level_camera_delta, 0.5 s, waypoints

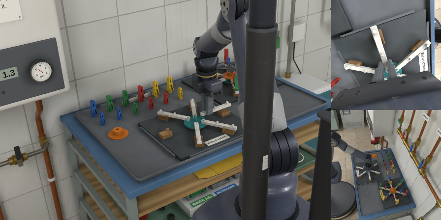R 99 712 1322, 0 100 0, 52 0 -85, 13. Base. Camera 772, -3 47 88, 100 6 0

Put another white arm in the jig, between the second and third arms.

R500506500500500500487
